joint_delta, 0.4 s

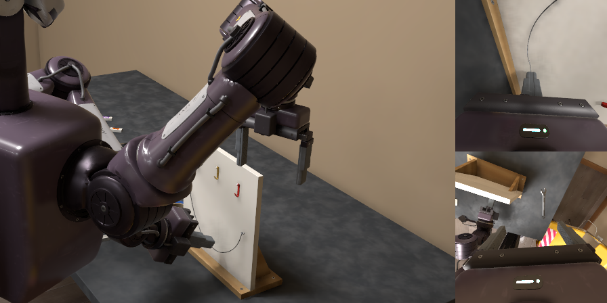R joints -4 140 27 118 -76 51 139, 386 -288 326, 0 0 -100, 0 -100 0, 110. L joints 92 -1 -119 111 -50 -72 -116, 447 -120 79, 83 -35 -44, 30 -38 88, 0. Torso joints 680. Camera -588 -791 841, 78 48 -41, 54 -84 5

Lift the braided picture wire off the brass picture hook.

L499501500501499499500534
